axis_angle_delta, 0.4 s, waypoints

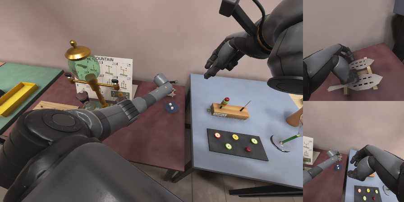R 445 49 478, -4 31 -95, 100 9 -1, 24, tips 17 26 124, 25 67 125, 6 67 125, -13 41 67. L 743 289 12, 14 -24 -96, -83 -55 2, 15, tips 18 -24 108, 26 -67 109, 6 -44 70, -13 -40 62. Camera 114 40 690, 53 33 -78, 53 -85 0

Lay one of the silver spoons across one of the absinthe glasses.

right position: 0.0 0.0 0.0; gripper: 2.4; thumb: 0.0 -0.1 0.0; index: 0.0 0.0 0.0; middle: 0.0 0.0 0.0; ring: 0.0 0.0 -0.1
left position: 0.0 0.0 1.7; gripper: 0.0; thumb: 0.0 -0.3 -0.2; index: -0.1 0.7 -0.3; middle: 0.0 0.0 -0.5; ring: 0.0 0.0 -0.3
